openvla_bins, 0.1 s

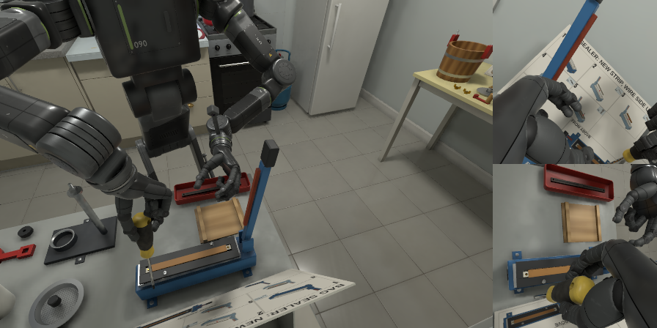R -201 127 478, -7 95 32, 37 -27 89, 26, tips 15 27 124, 24 68 125, 6 68 126, -10 42 56, -22 42 51. L -89 61 591, -50 70 -51, -86 -33 38, 48, tips 15 -15 124, 23 -78 125, 6 -79 125, -10 -40 66, -21 -39 60. Base. Camera 659, -1 -74 -68

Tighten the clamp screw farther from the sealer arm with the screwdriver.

129 126 124 137 111 117 30 128 128 128 128 128 128 128 128 128 128 128 128 128 128 128 128 128 128 128 128 128 127 128 128 128 128 128 128 128 128 128 128 128 128 128 128 128 128 128 128
